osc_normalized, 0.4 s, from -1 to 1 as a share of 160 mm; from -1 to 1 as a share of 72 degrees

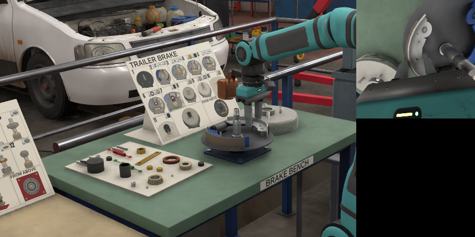R 438 -189 881, 0 0 -100, 26 96 0, 35. Camera -313 1446 1466, 51 -81 -30, -85 -52 -5

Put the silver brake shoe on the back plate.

[-0.002, -0.001, -0.024, 0.000, 0.000, 0.000, 1.00]
